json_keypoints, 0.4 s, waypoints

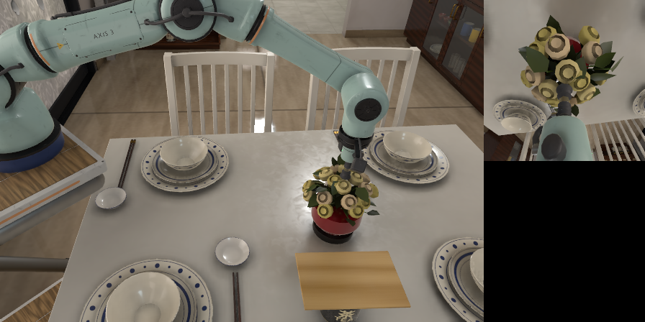R 725 -632 182, 0 0 -100, -74 68 0, 0. Camera 109 -872 734, 57 52 -64, 68 -74 1
{"arm": {"points": [724.8, -631.3, 302.0, 732.0, -638.6, 182.0, 717.3, -625.1, 182.0]}}

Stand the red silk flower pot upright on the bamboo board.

{"arm": {"points": [664.5, -679.5, 434.1, 671.7, -686.9, 314.1, 657.0, -673.4, 314.0]}}
